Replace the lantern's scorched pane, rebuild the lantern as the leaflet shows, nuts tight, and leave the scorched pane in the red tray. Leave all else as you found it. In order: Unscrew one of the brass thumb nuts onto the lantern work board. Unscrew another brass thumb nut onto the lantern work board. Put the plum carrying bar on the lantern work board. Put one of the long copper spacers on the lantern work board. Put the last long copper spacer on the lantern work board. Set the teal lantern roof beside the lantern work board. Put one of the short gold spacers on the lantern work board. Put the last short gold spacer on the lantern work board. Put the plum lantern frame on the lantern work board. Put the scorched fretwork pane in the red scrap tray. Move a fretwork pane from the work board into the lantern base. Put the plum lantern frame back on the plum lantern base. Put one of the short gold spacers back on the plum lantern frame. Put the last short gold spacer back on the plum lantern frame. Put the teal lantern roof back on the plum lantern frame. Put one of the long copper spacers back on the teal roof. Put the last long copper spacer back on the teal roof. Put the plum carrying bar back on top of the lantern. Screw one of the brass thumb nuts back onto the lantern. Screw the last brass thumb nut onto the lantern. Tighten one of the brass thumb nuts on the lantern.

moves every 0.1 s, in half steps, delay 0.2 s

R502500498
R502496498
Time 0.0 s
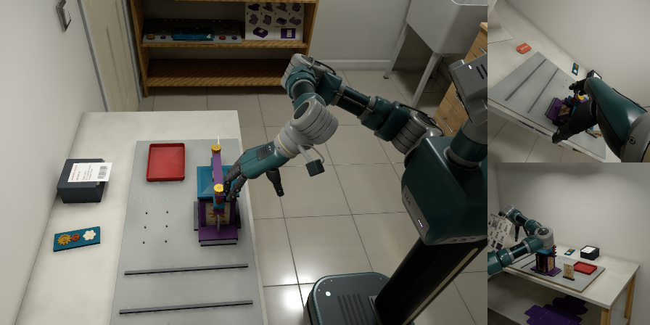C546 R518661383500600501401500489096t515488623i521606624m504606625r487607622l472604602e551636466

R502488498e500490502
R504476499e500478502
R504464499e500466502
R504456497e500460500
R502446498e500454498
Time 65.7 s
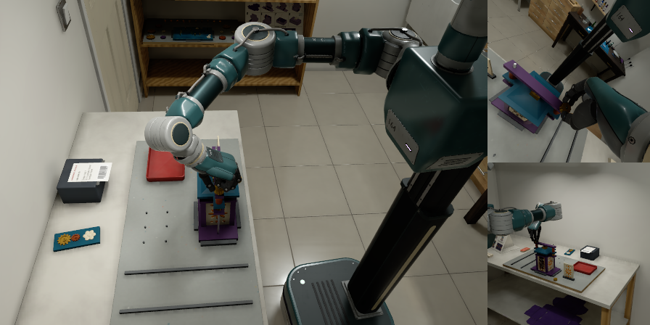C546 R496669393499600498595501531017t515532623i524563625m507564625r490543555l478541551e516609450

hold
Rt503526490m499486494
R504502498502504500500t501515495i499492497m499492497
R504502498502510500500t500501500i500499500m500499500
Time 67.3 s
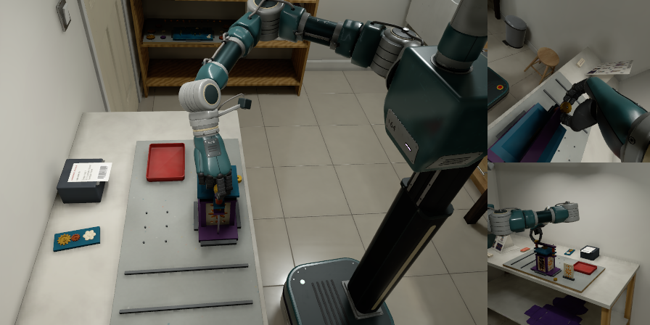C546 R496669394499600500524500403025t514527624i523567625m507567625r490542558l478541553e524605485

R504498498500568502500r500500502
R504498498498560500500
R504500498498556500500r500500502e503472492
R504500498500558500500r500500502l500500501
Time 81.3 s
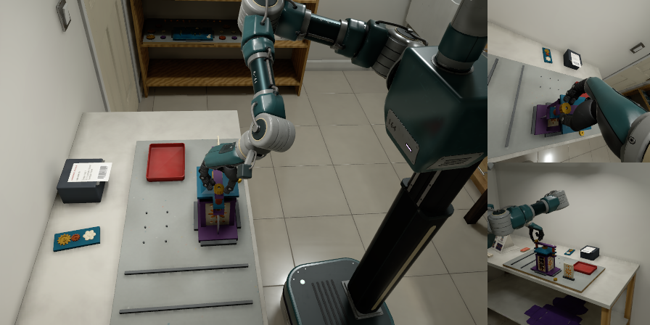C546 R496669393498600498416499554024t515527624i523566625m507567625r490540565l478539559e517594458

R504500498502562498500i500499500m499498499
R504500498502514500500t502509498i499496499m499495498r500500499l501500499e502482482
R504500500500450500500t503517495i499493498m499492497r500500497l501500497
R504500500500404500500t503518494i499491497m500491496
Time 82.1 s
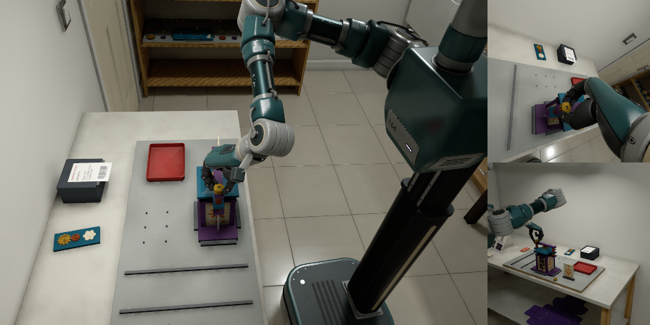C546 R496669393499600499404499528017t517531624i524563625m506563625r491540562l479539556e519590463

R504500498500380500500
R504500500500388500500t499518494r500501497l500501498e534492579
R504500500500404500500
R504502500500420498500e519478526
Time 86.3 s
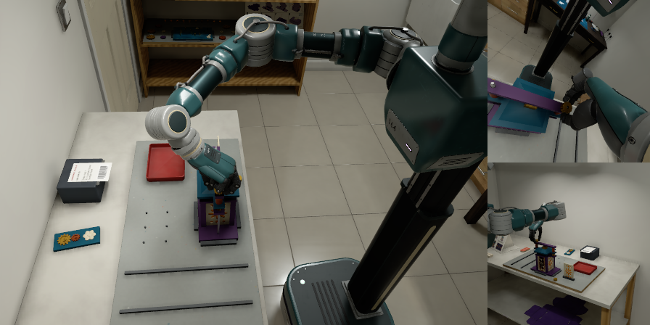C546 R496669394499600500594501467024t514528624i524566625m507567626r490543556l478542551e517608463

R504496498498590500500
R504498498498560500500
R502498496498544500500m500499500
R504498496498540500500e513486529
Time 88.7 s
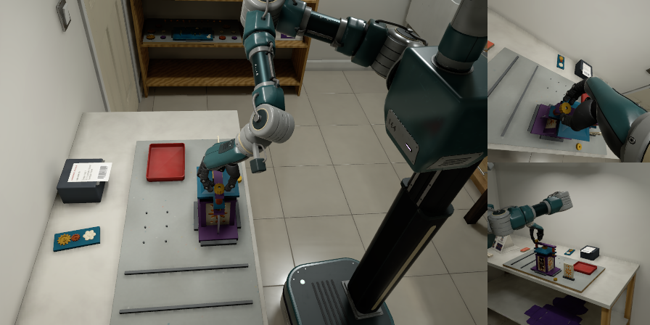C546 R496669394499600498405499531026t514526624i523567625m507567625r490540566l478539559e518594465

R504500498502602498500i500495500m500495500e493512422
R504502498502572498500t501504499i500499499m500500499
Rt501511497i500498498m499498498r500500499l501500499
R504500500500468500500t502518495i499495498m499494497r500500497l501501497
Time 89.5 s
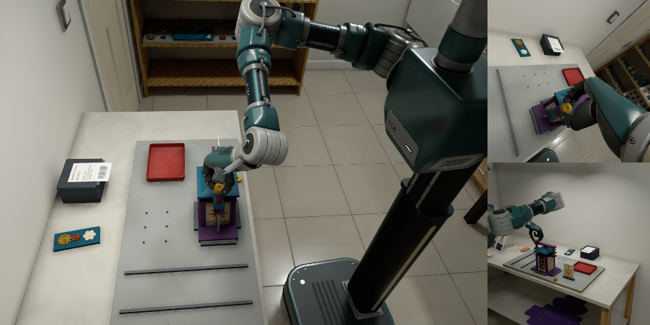C546 R496669393499600499415500553018t517530624i524563625m506563625r490540562l479540556e517593458

R502498502500380500500r500500497l500500498e532484605
R504500502500378500500
R504500502500380502500t497516495r500501497l500501498e539488591
R502500502500396502500
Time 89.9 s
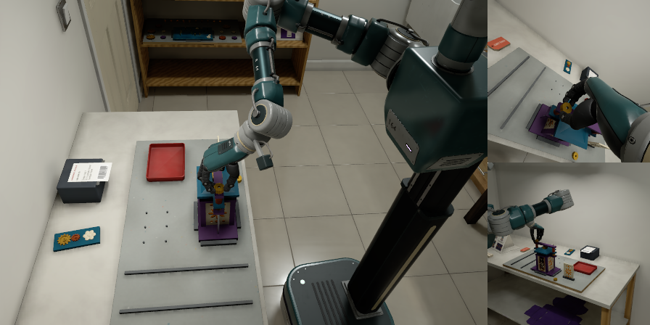C546 R496669393500600499404500473018t517530624i524563625m505563625r491540559l479540554e523590478

R502500502500414500500
R502502502500424498500t496515495i499492498r499501499l500501499
R502502502500432498500e508472503
R500500502498440500500
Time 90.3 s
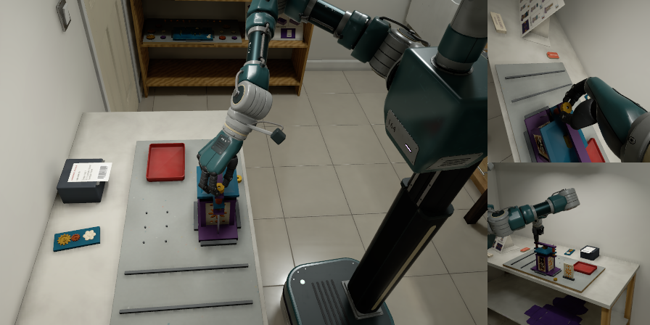C546 R497669394499600500434499425018t516531624i524563625m505564625r491541557l479541552e527588486

R500500500498446500500t498514495m500490496r500501499l500501499e499528514
R500502500498448500500
R500502500500444500500
R500500500500434500500
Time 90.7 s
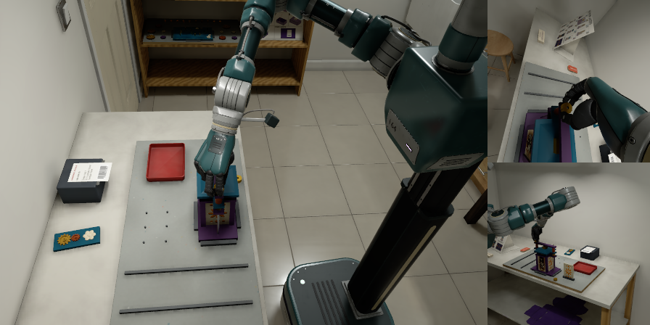C546 R496669394499600499474499404018t515531624i524562625m506564625r490542556l478542551e528589488

R500500498500424500500
R500500498498414500500e477560468
R500500498500400500500
R500500498500388500500e464540421
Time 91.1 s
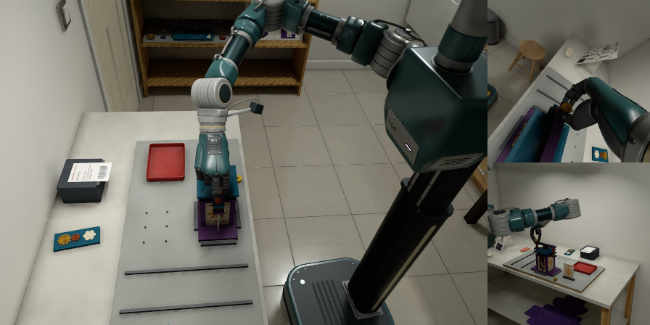C546 R496669394499600500523500403018t514530624i524562625m506564625r490542556l478542551e525602487

R500500496500380500500
R500498496500378500500e467514391
R500498496500378500500
R500498496500380500500e481498387
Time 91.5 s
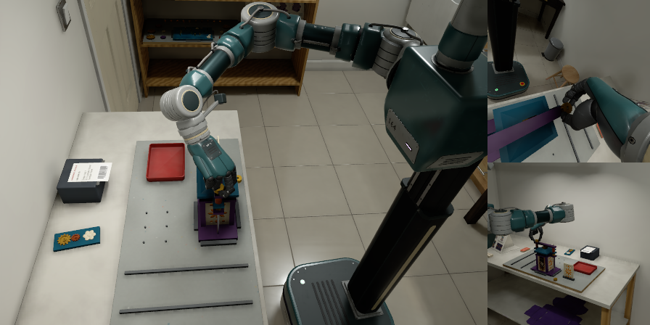C546 R496669394498600499586501449018t514530624i524562625m506564625r490542556l478542551e518608469

R502500496502380500500
R502498496502394500500e496490416
R504498496502434500500
hold
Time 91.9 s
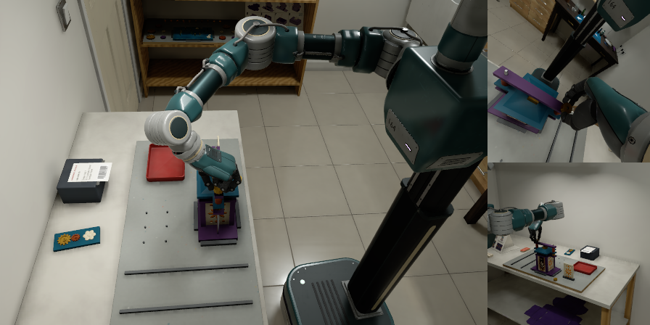C546 R496669394499600499597501526018t514530624i524562625m506564625r490542556l478542551e516607450

hold
Ri498494498m501491497r500501500
Rt498510498i499497499m501494498
R504498496
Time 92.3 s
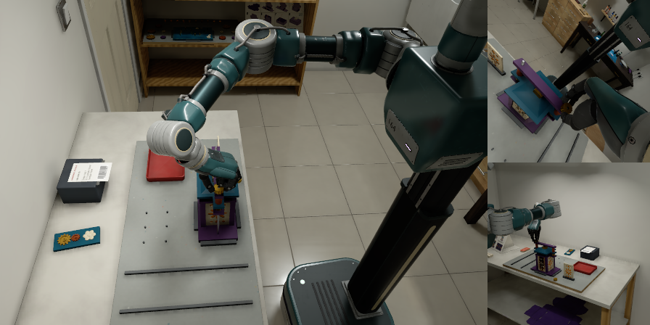C546 R496669394499600499593501536018t514530624i524562625m506564625r490543556l478542551e516607448

Rt499510497
R504498496t499511497
Rt499513496i499495498m500492497
Rt500515496i499494498
Rt500516495i499493498m499491496
R504498496t500514495i499494498m499492496
R506498495500504500500t500506498i499497499m500496498
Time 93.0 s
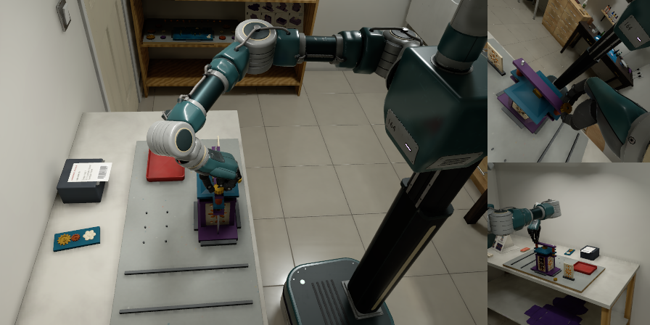C546 R496669393499600499593501536018t514530624i524562625m507564625r490543556l478542551e516607448

R506498495500512500500t500499500i500501500m501500500
R506498497500538500500t500499500m501501500
R504498498498572500500t500499500i500502500m500502500e501506548
R502500500498600500500t499499500i500502500m500502500
R502500502500614500500e511502593
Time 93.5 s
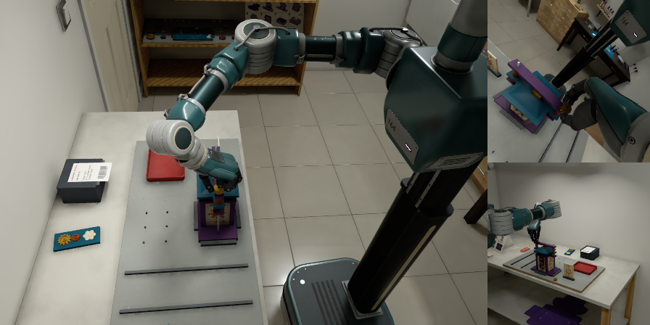C546 R496669393499600499598501519022t514528624i524564625m507565625r490543556l478542551e516607452

R504500502500618498500
R504498500498620500500e525494610
R506500499498620500500r500498502l500499502
R504500500498620500500t501500500e537474597
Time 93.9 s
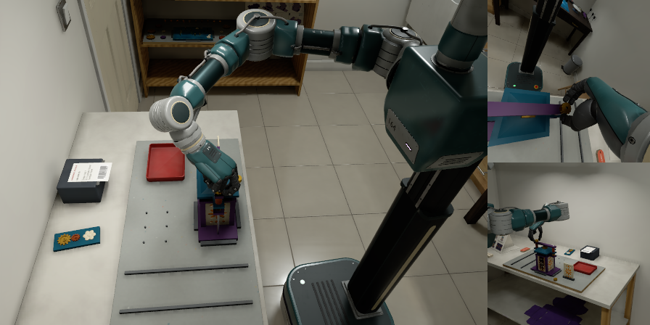C546 R496669393499600500583501445025t514527624i524566625m507567625r490543556l478542551e519607472

R504500500498610500500r500499502
R504498498498596500500r500500502l500500501e526446546
R504500498500584500500i500501500m499500500r500500503l501499502e520426520
R502500498500572502500r500500502l501499502
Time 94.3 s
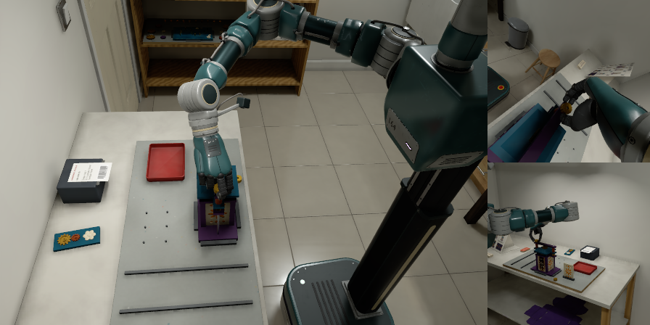C546 R496669394499600499519500402025t514527624i524566625m507567625r490541558l478541553e525600488

R504500498500560502500r500499504l501498503
R504500500500552500500r500499504l500499504
R504498500500550500500r500499504l500499504e504462483
R504498500500552500500l500500502e502500502
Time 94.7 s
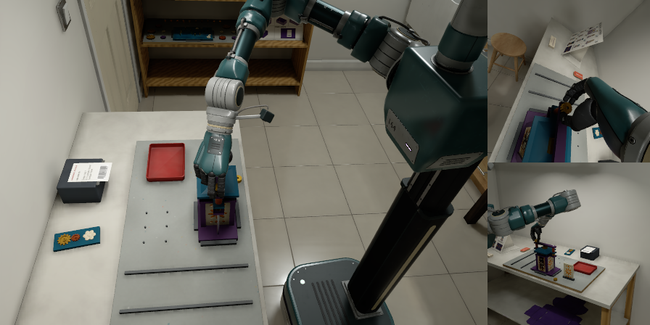C546 R496669393499600499472499404025t514527624i524567625m506567625r490541562l479540556e528584486

R506500497500562500500l501500501e495534513
R502500498500574500500r500500501
R500498498498582502500
R502498496498596502500m500499500e476522458
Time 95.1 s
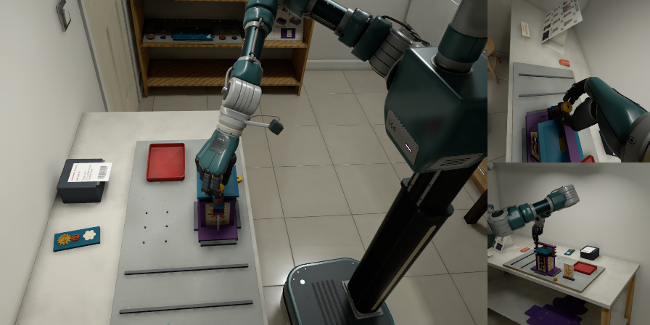C546 R497669394500600500438499422026t514527624i524567625m506568625r490540565l479539559e527587486

R502498496500610500500
R501498494500618500500e463508407
R502500496502620500500
R504500498502620500500e472514394
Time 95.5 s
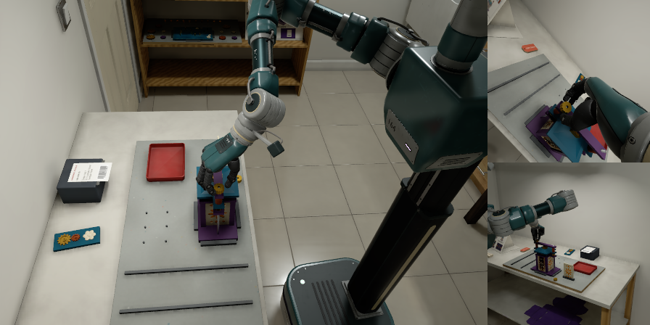C546 R497669394499600498405499470026t514527624i524567625m506568625r490540566l479539559e523590479

R504500498502618500500t501502500i500498500m500497500l500500501
R504498498502614500500t501505500i500496500m500495500e486522413
R504500498502602498500m500495500e493512422
R504500498502570498500t500499500i500496500m500500499e499496444
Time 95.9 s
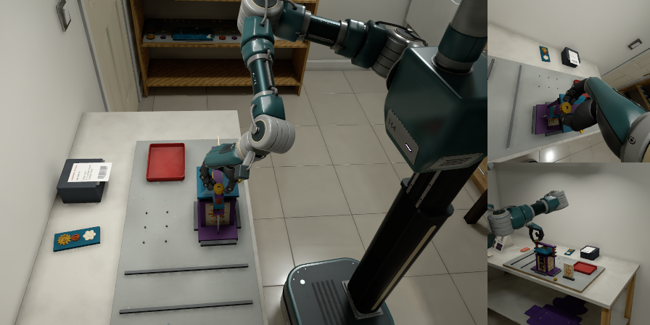C546 R496669393498600498418500558023t515527624i524566625m506566625r490540566l479539559e517595455

R504500498502538498500t501504499i499499500m500498499
R504498500500516500500t502511497i499497499m499494498r500500498l500500498
R504500500t502513496i498495498m499492497r500500497
Rt501512497m500493498l501500497
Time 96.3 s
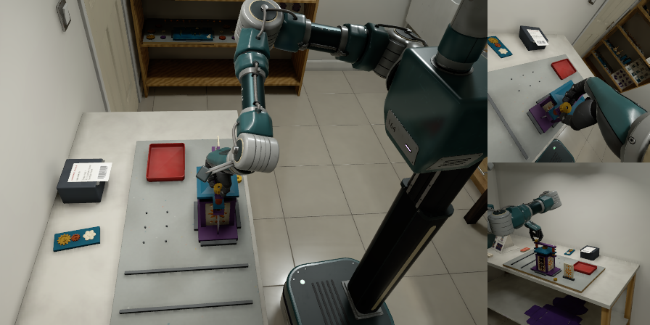C546 R496669393499600499451500587020t515529624i524564625m507565625r490540566l479539560e517594448

Rt500512497i499494499r500500497
Rr500500497l501501497
R504498498500474500500r500500497e503484508
R504500500500432500500
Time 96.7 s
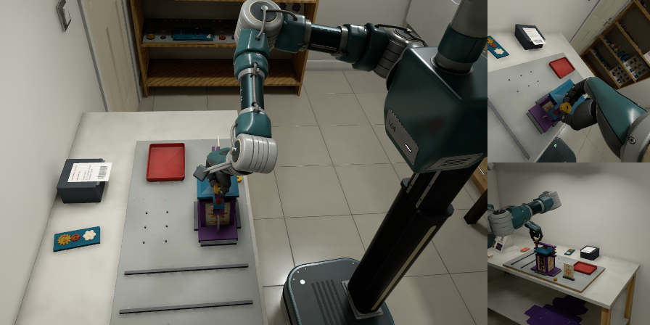C546 R496669393499600499452500587018t515530624i524563625m506563625r490540562l479539557e517594448

R504500500500398500500i499494498r500500497l500500498
R504500500500384500500e514474579
R504500500502382500500t499514496i499493498m499493497l500500498
R504500500500382500500t499516495m499492496r499501498l500501498e524486602
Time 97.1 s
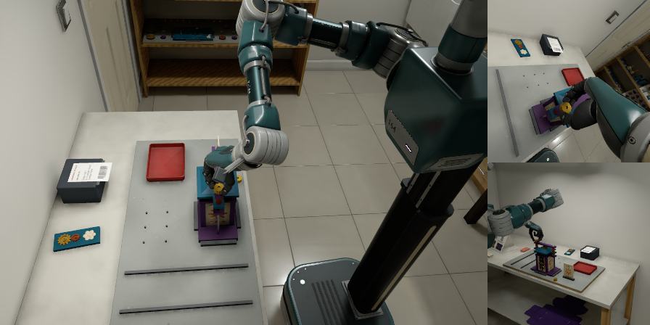C546 R497669393499600499416500554018t516530624i524563625m507563625r491540559l479540554e519589459

R504500500500382500500t500517494i499492497m500491496
R504500500500380500500l500501499e534498599
R504500500500390500500t500516495r500502499
R504500500498406500500l500501499e529482551
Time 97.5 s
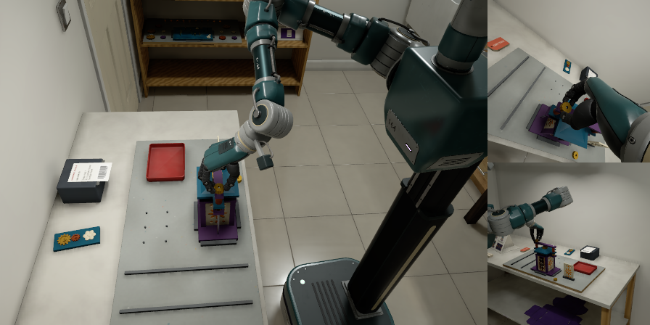C546 R497669393499600500403499475017t515531624i524563625m506564625r490541557l479541552e524587478

R504502498498418500500e520464516
R504502498500428498500
R502502500500440498500
R502502498498450500500e501510508
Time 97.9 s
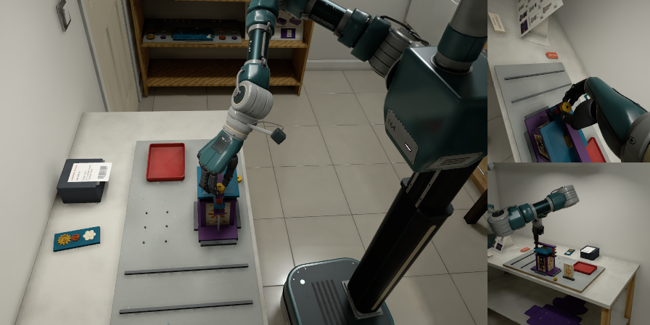C546 R497669394499600500438499421017t515531624i524563625m507564625r490542556l478542551e528580483

R502502498498452500500e497554532
R504500498500452500500e494584541
R504500498500446500500e491600531
R504500498500432500500e490620523
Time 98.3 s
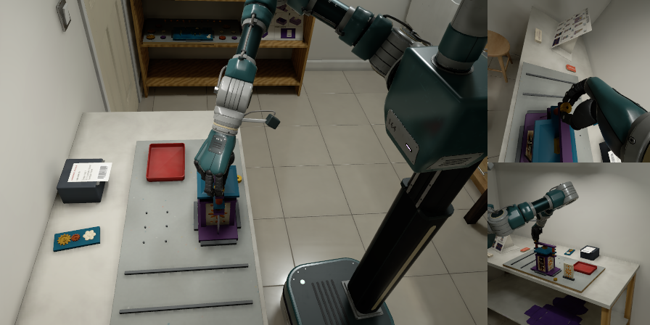C546 R496669394499600499470499405017t514531624i524563625m507563625r490542556l478542551e527587487

R504500498500420500500e486622501
R504500498500408500500
R502500498500394500500
R502500496500384500500
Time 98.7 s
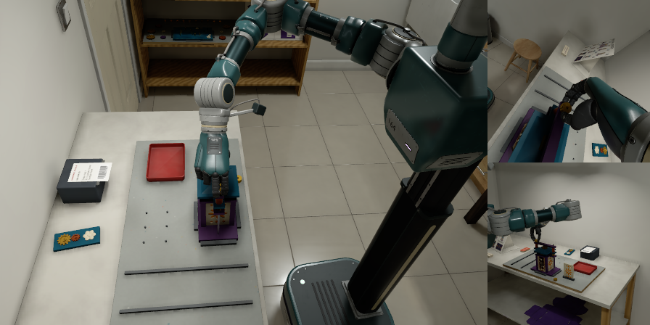C546 R496669394499600499510500400017t514530624i524563625m507563625r490542556l478542551e526604489

R502500496500382500500
R502500498500382500500e467508389
R502500498502380500500e475486386
R502498498502380502500
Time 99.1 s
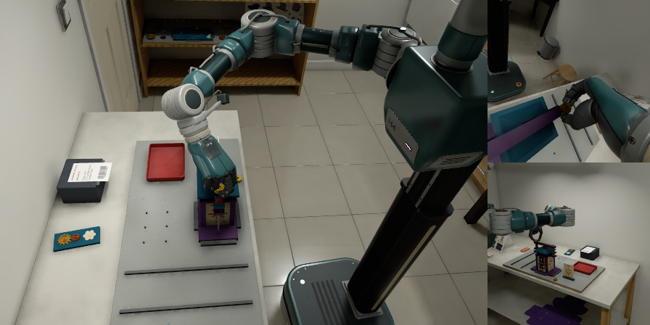C546 R496669393499600499576500435017t515530624i524563625m507563625r490542556l478542551e520613474

R502498496502382502500e490482398
R504498498502382502500e495466410
R502498498502382504500e499458422
R502494498502410504500
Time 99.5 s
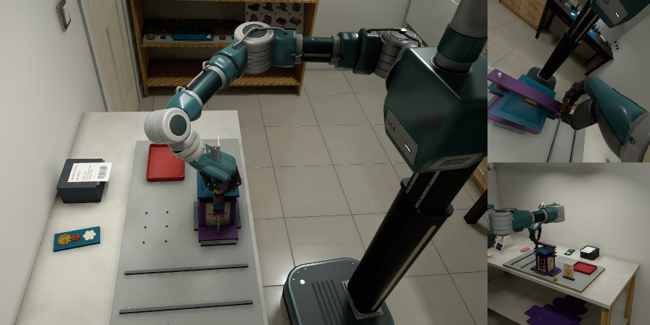C546 R496669393500600498599500512017t515530624i524563625m507563625r490542556l478542551e516611453

R502492498502454502500
R500490500
hold
hold
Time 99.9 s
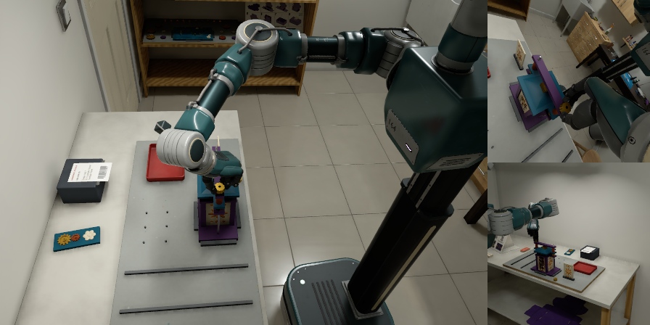C546 R497668393501600498575501567017t515530624i524563625m507563625r490542556l478542551e516605444

R502498498
hold
hold
hold
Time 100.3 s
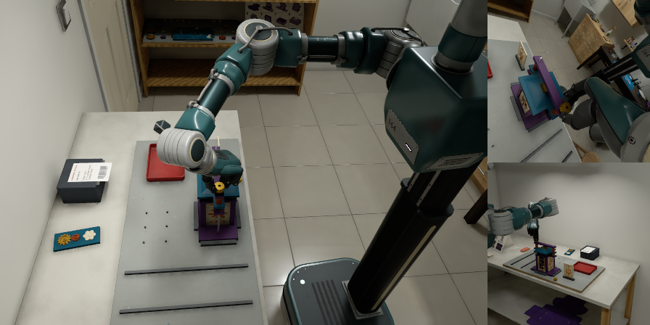C546 R496668393500600498575501567017t515530624i524563625m507563625r490542556l478542551e516604443

R502500500
hold
R502500502
R502498500
hold
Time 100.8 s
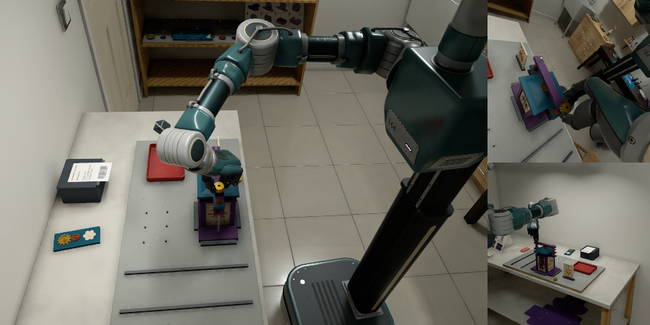C546 R496668393500600499575501566017t515530624i524563625m507563625r490542556l478542551e516604443

hold
R502490500
R504478500500502502500
R508464503502510502500
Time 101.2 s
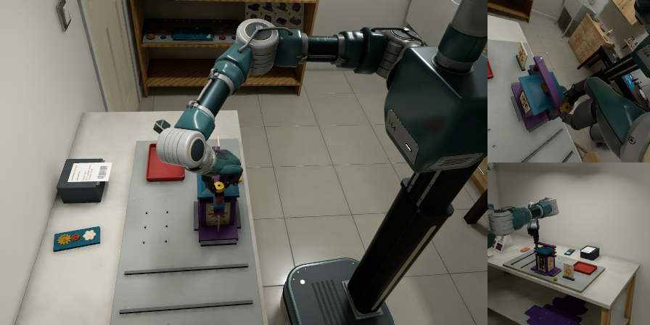C546 R496667393500600499575501567017t514530624i524563625m507563625r490542556l478542551e516604444

R517456510502524500500e502474524
R526462522500544500500t501517494i498494498e502464544
R535476531500562500500e504468566
R541492534500572500500e508484584
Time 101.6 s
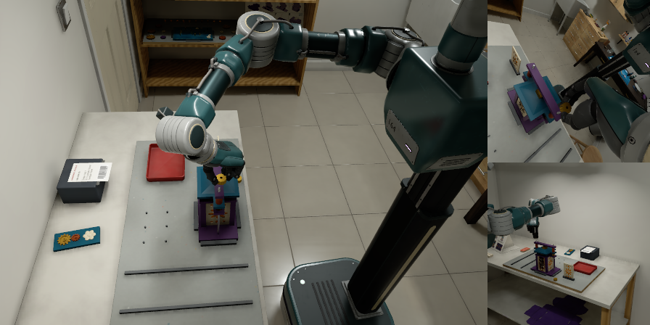C546 R498660395499600499584502554017t514530624i524563625m507563625r490542556l478542551e516599449

R542504536500576498500e511504593
R540510536498576498500e518516605
R538514537498576498500
R536518537500576500500
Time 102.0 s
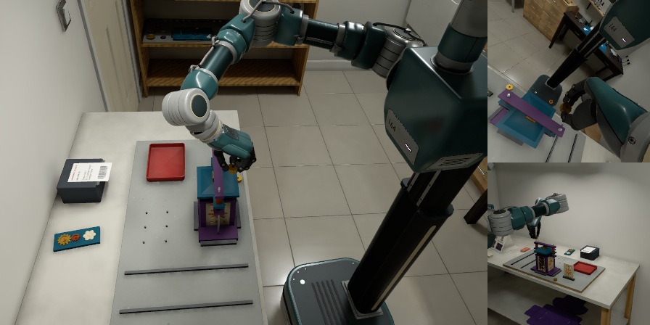C546 R506660403499600499600501506018t514531624i524563625m507564625r490542556l478542551e518598468

R534522537500578500500
R530526539500576500500e548512604
R526526540498576498500e554508597
R524526540498576498500e559504591
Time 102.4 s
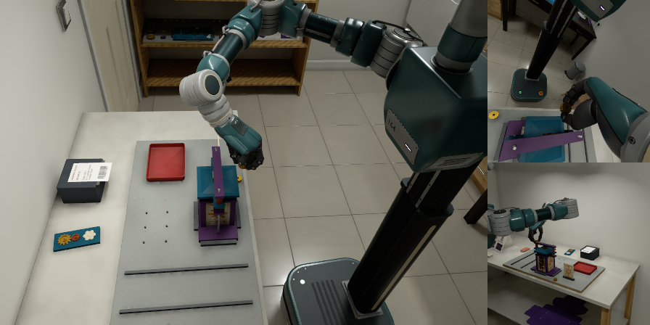C546 R512664411498600500589501454018t514531624i524563625m507564625r490542556l478542551e526601489

R522530540500576500500e565512588
R518532540500574500500e568512582
R516532541500574500500
R512534541500576500500
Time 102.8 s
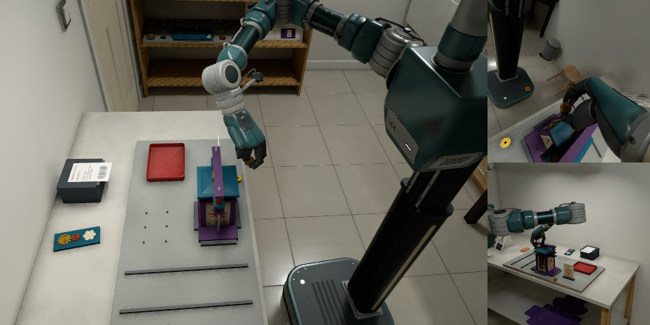C546 R515670420499600500553500415018t514531624i524563625m507564625r490542556l478542551e538602507

R510536543500576500500
R506538544500576500500
R504540544502576500500
R500542544502576500500t501517495m499490496
